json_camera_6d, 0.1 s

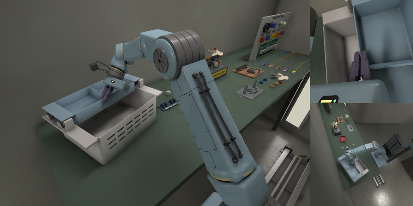R -194 -17 643, -42 90 -11, -81 -32 49, 2. Base. Camera 1387, 0 -83 -55
{"arm": {"position": [-0.194, -0.017, 0.643], "rotation": [-0.403, -0.293, -0.867, -0.813, -0.319, 0.486], "gripper": 0.002}, "base": [0.000, 0.000, 0.000]}

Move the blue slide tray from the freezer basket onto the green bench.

{"arm": {"position": [-0.195, -0.033, 0.629], "rotation": [-0.404, -0.292, -0.867, -0.814, -0.319, 0.486], "gripper": 0.000}, "base": [0.000, 0.000, 0.000]}
